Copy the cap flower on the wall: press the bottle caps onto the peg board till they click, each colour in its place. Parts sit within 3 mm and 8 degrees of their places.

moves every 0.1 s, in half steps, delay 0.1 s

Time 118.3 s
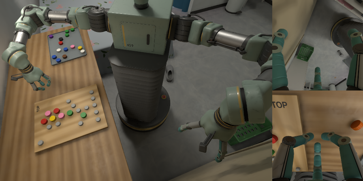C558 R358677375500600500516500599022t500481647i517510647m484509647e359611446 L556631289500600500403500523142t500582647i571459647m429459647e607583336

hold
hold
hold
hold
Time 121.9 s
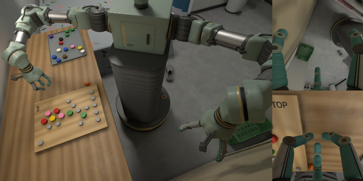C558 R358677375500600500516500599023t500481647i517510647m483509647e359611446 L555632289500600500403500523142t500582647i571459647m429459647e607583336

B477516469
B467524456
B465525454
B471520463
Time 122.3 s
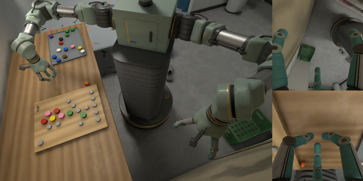C558 R364676401500600500526500596023t500481647i517510647m483509647e372611471 L552631294500600500406500533142t500582647i571459647m429459647e608583335

B485510481
hold
hold
hold
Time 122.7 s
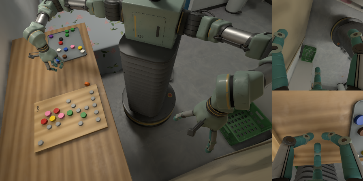C558 R366677408500600500529500596023t500481647i517510647m483509647e377611477 L550632294500600500407500536142t500582647i571459647m429459647e607584334

hold
hold
hold
hold
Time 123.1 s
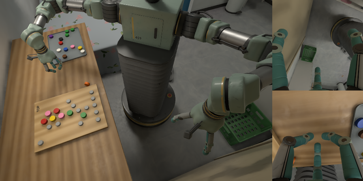C558 R366676408500600500530500596023t500481647i517510647m483509647e377611478 L550631295500600500407500536142t500582647i571459647m429459647e607583334

hold
hold
hold
hold
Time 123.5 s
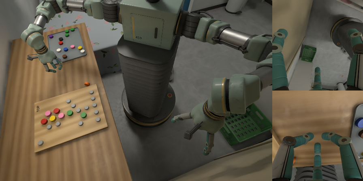C558 R366677408500600500529500596023t500481647i517510647m483509647e377611477 L550632294500600500407500536142t500582647i571459647m429459647e607583334

hold
R520496495t500497500i502501500m497502500
R539496486500498500500t500491500i508504500m492505500
R569496471
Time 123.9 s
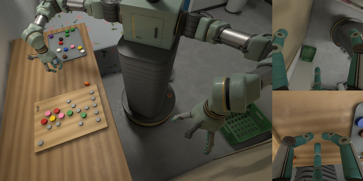C558 R368677407500600500529500596028t500478647i519511647m481511647e377611477 L550631295500600500407500536142t500582647i571459647m429459647e607583334

R592496460500496500500
R612498453
R622498451i501501500
R626498450500498500500
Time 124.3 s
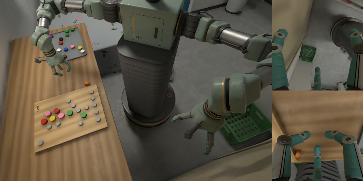C558 R384677400499600500528500596041t500472647i525514647m476514647e375610469 L550631295500600500407500536142t500582647i571459647m429459647e607583334

R626496450
R623498450499496499500e492490395
R616496451e495490392
R597498461e499492405
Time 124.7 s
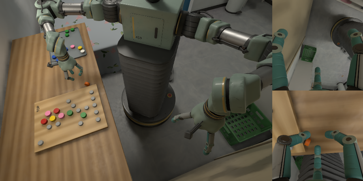C558 R404677391499600500526500597041t500472647i525514647m475514647e373609454 L550631295500600500407500536142t500582647i571459647m429459647e607583334

R574498471500498500500e501494422
R546498484
hold
hold
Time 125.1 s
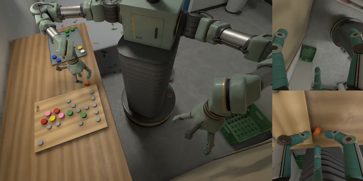C558 R414677387499600500525500597041t500472647i525514647m475514647e373608444 L550632295500600500407500536142t500582647i571459647m429459647e607584334

hold
hold
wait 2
R503502506t500496500i503502500m497502500
R504508510t500490500i508505500m492505500
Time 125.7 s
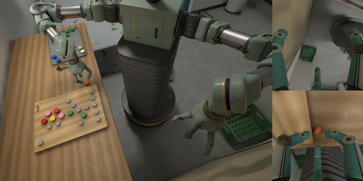C558 R414676387499600500525500597041t500472647i525514647m475514647e373608444 L550631295500600500407500536142t500582647i571459647m429459647e607584334

R507516516500498500500
R506520519
R508522520
R506522519
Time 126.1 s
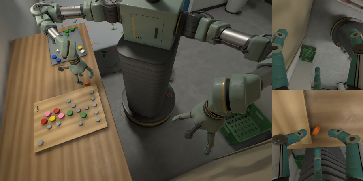C558 R415679389499600500524500597059t500462647i532519647m468519647e373610445 L550631295500600500407500536142t500582647i571459647m429459647e607584334

R505528514
R503534509
R503534506
R501530504
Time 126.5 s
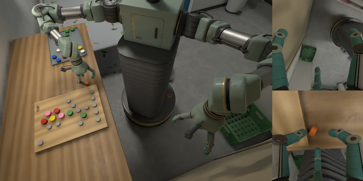C558 R415683391500600500524500597060t500462647i533519647m468519647e373611446 L550631295500600500407500536142t500582647i571459647m429459647e607584334

R503520506
R504510510
R505502514
R505500517
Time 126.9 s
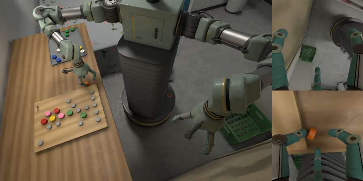C558 R416688392499600500524500597060t500462647i533519647m468519647e373613445 L550632295500600500407500536142t500582647i571459647m429459647e607584334

R505498520
R505498520
R505498523
R506498521
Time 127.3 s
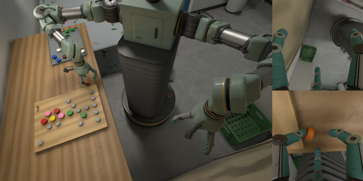C558 R416688395499600500524500597060t500462647i533519647m468519647e373614448 L550631295500600500407500536142t500582647i571459647m429459647e607584334

R504494519
R504486510t500505500i496498500m504497500
R500476497500512500500t500503499i496498499m504497499
R496468484500526500500t500507499i491495498m508495498
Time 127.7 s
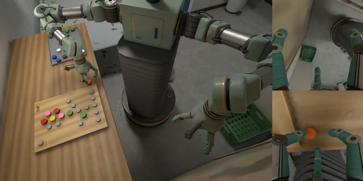C558 R417688397499600500524500597059t500463647i532519647m468519647e373614450 L550631295500600500407500536142t500582647i571459647m429459647e607584334

R494472473499540499500t500505500i496497500m505497500
R492482471500546500500i497498500
R495486477500548500500t500501501i501500501m499501501
R498484489500546500500t500504499i495497499m505497499
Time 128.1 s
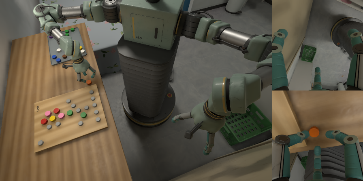C558 R416683393500600500544500590044t500470647i526515646m474515646e373613447 L550631295500600500407500536142t500582647i571459647m429459647e607584334

R500486497500534500500t500502500i499499500m501499500
Rt500505499i495497499m506497499
Rt500500501i501500501m499501501
R501496501t500499500
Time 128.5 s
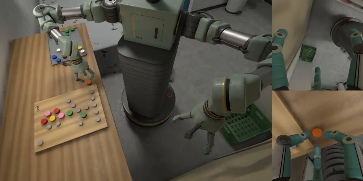C558 R416682392500600500560500580037t500473646i523513646m477513646e373613447 L550631295500600500407500536142t500582647i571459647m429459647e607584334

Ri502501501
Rt500499500
R501508501
R503526500
R504542499
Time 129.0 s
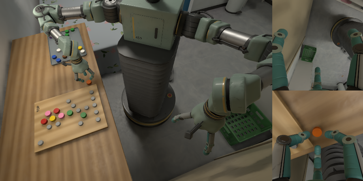C558 R416682392500600500560500580041t500471647i525514647m476514647e373613447 L550631295500600500407500536142t500582647i571459647m429459647e607584334

R504550499e502516482
R501546499t500505500i495498500m505497500
R501536501
R500522503t500505500i495497500m505497500
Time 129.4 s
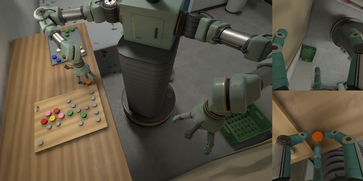C558 R416690392500600500560500580037t500474647i523513647m477513647e373616445 L550631295500600500407500536142t500582647i571459647m429459647e607584334

R501512501t500505500i495497500m505497500
Rt500502500i498498499m503498499
R501500501t500505498i493496497m507496497
R501496501t500509496i488493494m512493494
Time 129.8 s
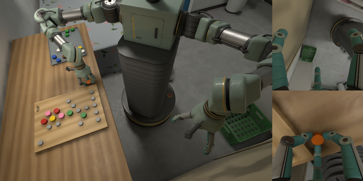C558 R416693392500600500560500580028t500478647i519511647m481511647e373616445 L550631295500600500407500536142t500582647i571459647m429459647e607583334

Rt500511495i486493493m514492493
R500486503
R500472503
R497450497500498500500t500509496i488493494
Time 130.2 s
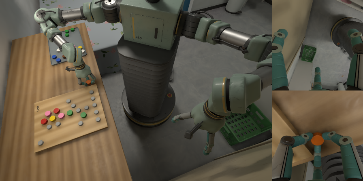C558 R416692392500600500560500580026t500479646i518510646m482510646e373616445 L550632295500600500407500536142t500582647i571459647m429459647e607584334

R493428487500490500500
R481420468500482500500
R468426445500472500500
R456442426500466500500
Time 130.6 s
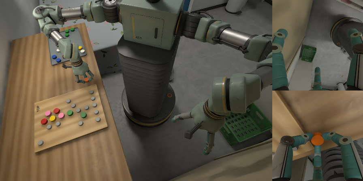C558 R414681389500600500555500583026t500479646i518510646m482510646e373611444 L550631295500600500407500536142t500582647i571459647m429459647e607583334

R450462415500462500500
R453478421500464500500
R461490435500470500500
R473496457499478501500
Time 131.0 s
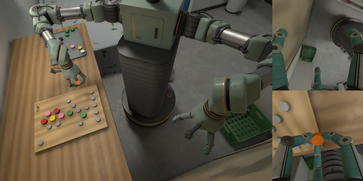C558 R406675376500600501537499593026t500479646i518510646m482510646e374608437 L550632295500600500407500536142t500582647i571459647m429459647e607584334

R485498478
hold
hold
hold
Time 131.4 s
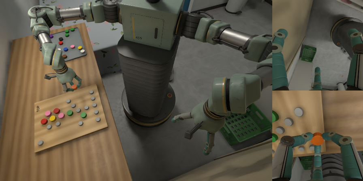C558 R403675372500600500530500595026t500479646i518510646m482510646e374608435 L550631295500600500407500536142t500582647i571459647m429459647e607583334

B501499501
R501498501 B508495509
B520488524
B532481538
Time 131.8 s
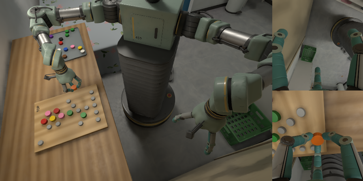C558 R403675367499600499528501596026t500479646i518510646m482510646e371608429 L552631294500600500406500534142t500582647i571459647m429459647e607583334

B537477544
B534479540
B524485528
hold
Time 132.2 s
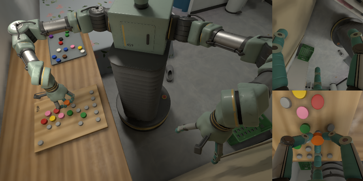C558 R397677342500600501517499599026t500479646i518510646m482510646e361608403 L553632286501600501403501523142t500582647i571459647m429459647e606584335

hold
hold
hold
hold
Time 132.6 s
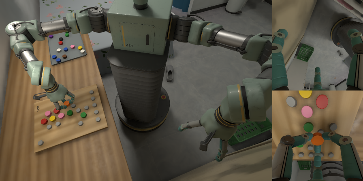C558 R400674345499600499517501599026t500479646i518510646m482510646e361607403 L556631290499600500403500523142t500582647i571459647m429459647e607583336

hold
hold
hold
hold
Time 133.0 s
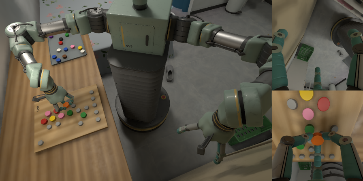C558 R399676343500600500517500599026t500479646i518510646m482510646e361608402 L554632288500600500403500523142t500582647i571459647m429459647e606583335

Ri488494494m513491493
hold
hold
hold
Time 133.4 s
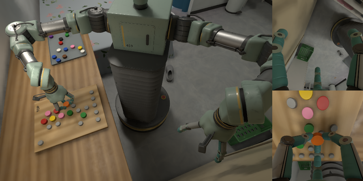C558 R399675344500600500517500599025t500479646i518510646m482510646e361608402 L555631288500600500403500523142t500582647i571459647m429459647e606583335

R491498484
R478498465
R461500435
R448504412
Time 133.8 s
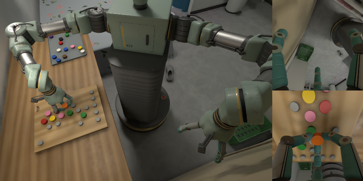C558 R396676339500600500517500599025t500479646i518510646m482510646e362608400 L555631288500600500403500523142t500582647i571459647m429459647e606583335

R435506393
R430506385
R429504380
R430504382
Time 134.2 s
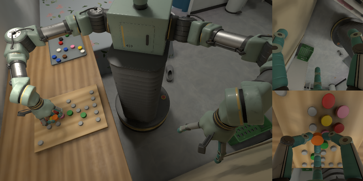C558 R385677320500600501517499599025t500479646i518510646m482510646e367608388 L555632288500600500403500523142t500582647i571459647m429459647e606583335

R431504386
R435506393499502501500
R445504409
R457502428
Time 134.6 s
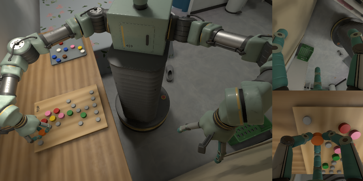C558 R375678304500600501517499599025t500479646i518510646m482510646e374609376 L555631288500600500403500523142t500582647i571459647m429459647e606583335

R473500457
Ri489494495m514493493
R496498496
hold
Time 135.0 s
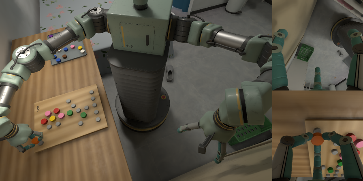C558 R370679296500600500517500598025t500479646i518510646m482510646e383611366 L555632288500600500403500523142t500582647i571459647m429459647e606583335

hold
hold
R499512501
R494526500
R494536500
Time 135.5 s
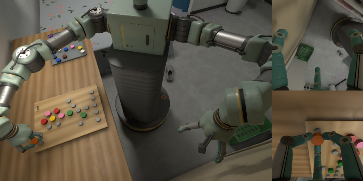C558 R370680296500600500518500598025t500479646i518510646m483510646e384612365 L555631288500600500403500523142t500582647i571459647m429459647e606583335

R496536501
R500532503
R501526504
R501520504
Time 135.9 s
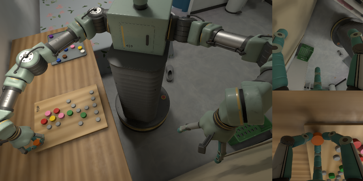C558 R369686296500600500518500598025t500479646i518510646m483510646e385615364 L555632288500600500403500523142t500582647i571459647m429459647e606583335

R501514504t500510496i488494495m512492494
R501512504501500499500
Rm510493496
hold
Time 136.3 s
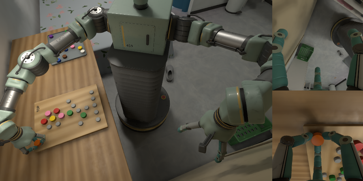C558 R369687296500600500518500598025t500478646i519510646m484510645e385616364 L555631288500600500403500523142t500582647i571459647m429459647e606583335

hold
hold
R501502504
R501490504
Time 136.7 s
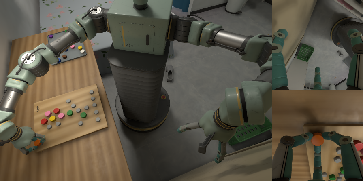C558 R369687296500600500518500598025t500479646i519510646m483510645e386616363 L555632288500600500403500523142t500582647i571459647m429459647e606584335

R501476504
R501464504
R500454506m512492494
R501456507
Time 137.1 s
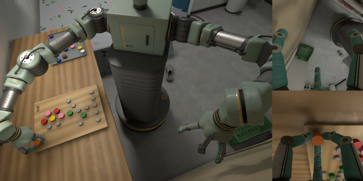C558 R369684295500600501518499598026t500479646i518510646m482510646e385614364 L555632288500600500403500523142t500582647i571459647m429459647e606584335

R500468506
R501482504
hold
hold
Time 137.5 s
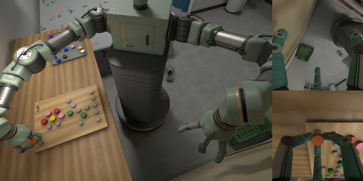C558 R369679296500600500518500598026t500479646i518510646m482510646e384611364 L555631288500600500403500523142t500582647i571459647m429459647e606583335

hold
hold
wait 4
R504512507
R507526510
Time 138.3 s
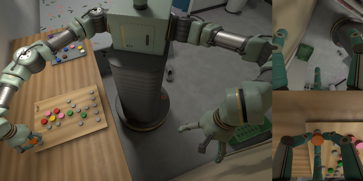C558 R369679296500600500518500598026t500479646i518510646m482510646e384611365 L555631288500600500403500523142t500582647i571459647m429459647e606583335

R507538510
R504538507
R501532504
R503526503
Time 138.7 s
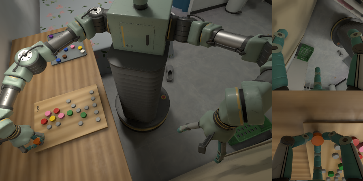C558 R370685297500600501518499598026t500479646i518510646m482510646e384615365 L555631288500600500403500523142t500582647i571459647m429459647e606583335

R501518504
R501514504
Ri487493493
hold
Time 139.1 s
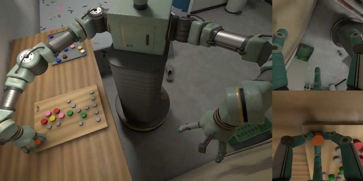C558 R370687297500600500518500598025t500480645i519511647m483510645e384616365 L555631288500600500403500523142t500582647i571459647m429459647e606583335

hold
R501500504
R500488506
R497466506
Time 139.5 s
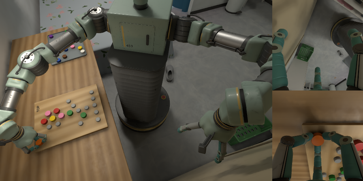C558 R370688296501600500517499598025t500479646i518511645m482510646e384616365 L555632288500600500403500523142t500582647i571459647m429459647e606584335

R500454506i489493495m514493493
R500450506
R504458504
R503470503
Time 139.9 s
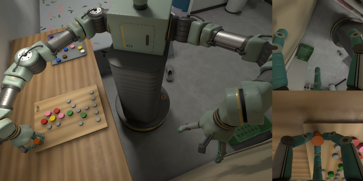C558 R370682297500600500518500598025t500479646i518511646m482510646e383612366 L555631288500600500403500523142t500582647i571459647m429459647e606583335

hold
hold
hold
hold
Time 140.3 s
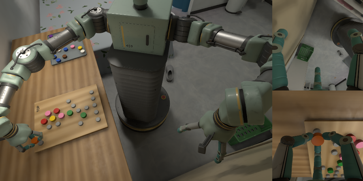C558 R370679297500600500518499598025t500479646i518510646m482510646e383611366 L555632288500600500403500523142t500582647i571459647m429459647e606583335

R497504500
R494512497
R496518496
R499520499
R500524503
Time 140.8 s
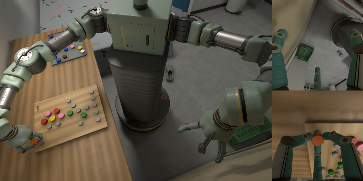C558 R369682296500600501518499598025t500479646i518510646m482510646e385613364 L555632288500600500403500523142t500582647i571459647m429459647e606583335

R501528504
R501528504
R501526504
R501518504
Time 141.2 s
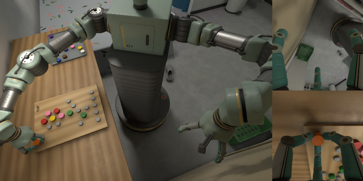C558 R369687296500600501518499598025t500479646i518510646m483510646e386616364 L555631288500600500403500523142t500582647i571459647m429459647e606583335

R503512503m512493495
R501512504
hold
hold
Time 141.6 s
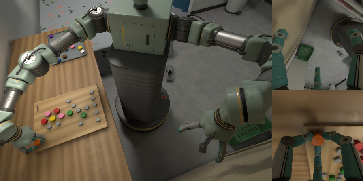C558 R369687296500600500518500598025t500479646i519510646m483511645e386616363 L555631288500600500403500523142t500582647i571459647m429459647e606583335

R501502504
R501490504i486495495m511492496
R501476504
R501462504
R501454504
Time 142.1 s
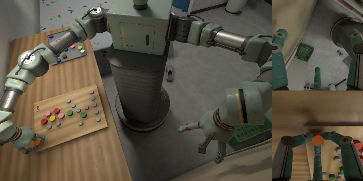C558 R369686296500600501518499598026t500479646i518511646m482510647e386615363 L555632288500600500403500523142t500582647i571459647m429459647e606584335

R501456504i488492494m514493493
R501468504
hold
hold
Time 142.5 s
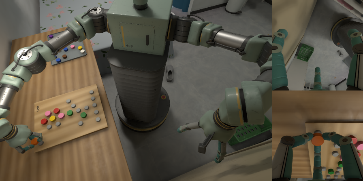C558 R369679296500600500518500598025t500479646i518511646m482510647e385611364 L555631288500600500403500523142t500582647i571459647m429459647e606583335

hold
hold
hold
R507504507
R511512509
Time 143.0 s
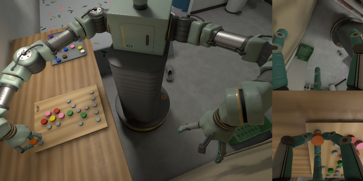C558 R369679296500600500518499598025t500479646i518511646m482510647e385611364 L555631288500600500403500523142t500582647i571459647m429459647e606583335

R511518509
R507522507
R504526504
R504530504
